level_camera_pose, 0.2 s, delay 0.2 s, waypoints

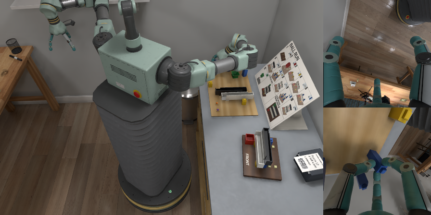R 250 1103 1231, -51 86 8, -85 -51 14, 20, tips 0 -13 147, 18 10 147, -19 10 147. L -642 891 1269, 0 100 0, 81 0 -58, 142, tips 0 82 147, 71 -41 147, -71 -41 147. Base. Camera 1170, -5 77 64, 100 7 0
R563776558449586508415449514020t500500500i500500500m500500500 L340723567500600500581500442142t500500500i500500500m500500500 B500500500

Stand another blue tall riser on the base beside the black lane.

R563776558449586508415449514017t500505500i500500499m500500499 B500501501
